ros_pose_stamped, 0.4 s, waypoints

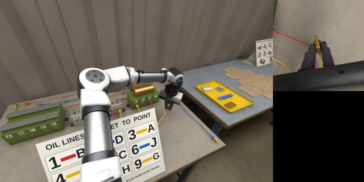R 657 -396 117, 7 -9 -99, -79 -61 0, 15. Base. Camera 250 -32 631, 74 -30 -61, -37 -93 0
pose: {position: {x: 0.6573, y: -0.3962, z: 0.1168}, orientation: {x: 0.897, y: -0.439, z: 0.052, w: 0.023}}
gripper: {position: 0.0148}
base: {forward: 0.0000, left: 0.0000, turn_left: 0.000}

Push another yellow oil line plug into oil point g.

pose: {position: {x: 0.7106, y: -0.3567, z: 0.1205}, orientation: {x: 0.972, y: -0.228, z: 0.055, w: 0.007}}
gripper: {position: 0.0000}
